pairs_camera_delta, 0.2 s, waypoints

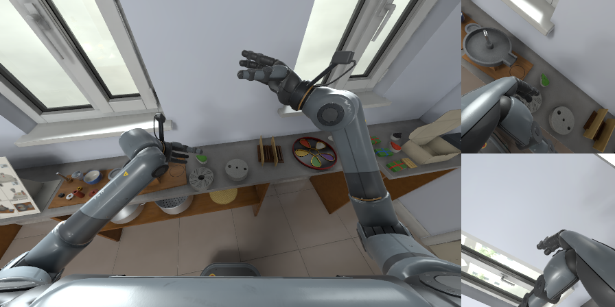R 33 -208 365, -98 -19 -3, 11 -71 70, 96, tips 17 -13 122, 29 106 124, 6 107 125, -18 107 121. L -150 -3 598, 77 14 62, 63 -7 -77, 96, tips 17 13 122, 29 -106 123, 6 -107 125, -18 -107 121. Base. Head 0 50. Camera 781, 0 -64 -77

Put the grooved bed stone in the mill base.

R: position x=+0 y=+0 z=+0 | L: position x=+11 y=+27 z=+4 rotation rx=-7.7 ry=+0.1 rz=-3.0 thumb thumb_x=+0 thumb_y=+0 thumb_z=+0 index index_x=+0 index_y=+0 index_z=+0 middle middle_x=+0 middle_y=+0 middle_z=+0 ring ring_x=+0 ring_y=+0 ring_z=+0 | head pan=+0.1 tilt=+0.0
